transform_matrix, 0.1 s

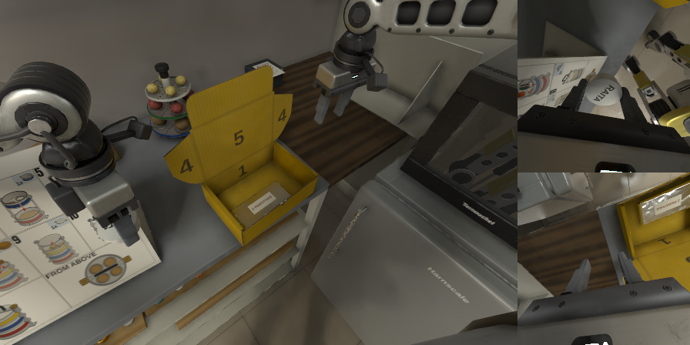R 531 -254 193, 7 5 -100, -36 93 2, 50. L 326 175 182, -9 11 -99, -79 -62 0, 59. Base. Head -10 50. Camera 116 -13 517, 63 -11 -77, -17 -98 0
right matrix: -0.930 -0.360 0.075 0.531 -0.358 0.933 0.045 -0.254 -0.086 0.015 -0.996 0.193; gripper: 0.050
left matrix: 0.613 -0.786 -0.088 0.326 -0.778 -0.619 0.108 0.175 -0.139 0.002 -0.990 0.182; gripper: 0.059
base: 0.000 0.000 0.000
head: -0.176 0.874

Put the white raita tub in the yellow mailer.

right matrix: -0.930 -0.361 0.075 0.531 -0.358 0.933 0.046 -0.254 -0.086 0.016 -0.996 0.193
left matrix: 0.475 -0.877 -0.075 0.325 -0.867 -0.481 0.132 0.140 -0.152 0.002 -0.988 0.174; gripper: 0.056
